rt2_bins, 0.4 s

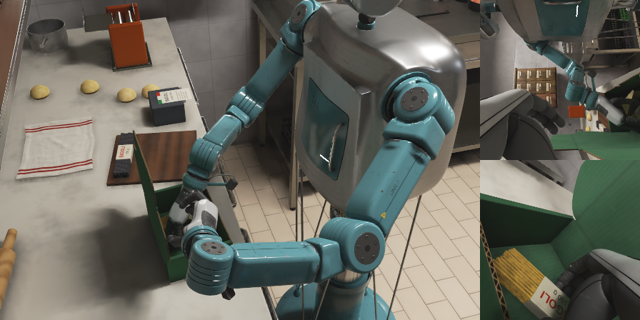R 494 3 20, 0 0 -100, 88 47 0, 37, tips 15 20 124, 21 72 125, 4 72 125. L 538 196 265, 42 -70 -58, 67 67 -32, 55, tips 15 -12 124, 21 -82 126, 4 -82 125. Base. Camera 660 917 987, -26 -74 -62, -94 35 -3

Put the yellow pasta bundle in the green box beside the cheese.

0 128 128 130 128 128 128 160 127 119 130 128 134 130 128 131 129 137 126 128 128 128 128 109 128 128 128 128 128 128 128 128 128 128 128 128
